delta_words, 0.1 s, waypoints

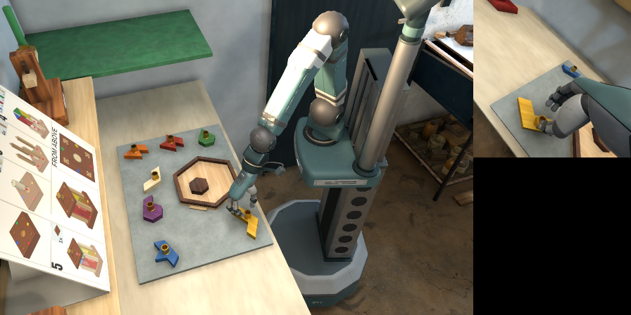R 20 973 717, 19 98 -6, -84 13 -53, 30, tips 15 24 124, 24 69 125, 6 70 125. Base. Camera 1058, -1 72 69, 100 1 0

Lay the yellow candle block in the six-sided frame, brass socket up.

R right 3 down 1 near 3 tipaway 2 ccw 14 tipleft 10 open 1t500500500i500501500m500500500 B501500500
